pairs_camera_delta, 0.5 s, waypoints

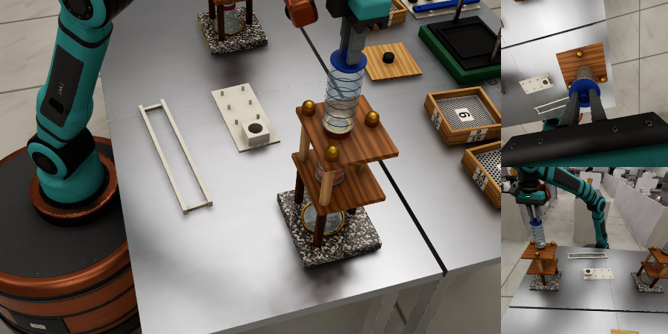R 158 -184 880, 0 67 75, 27 72 -64, 18. Base. Camera 1008, 0 -67 -75

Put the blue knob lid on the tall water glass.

position x=+0 y=+9 z=+11 rotation rx=+0.0 ry=+0.1 rz=-0.1 grip=-10 | base forward=+0 left=+0 turn_left=+0.0
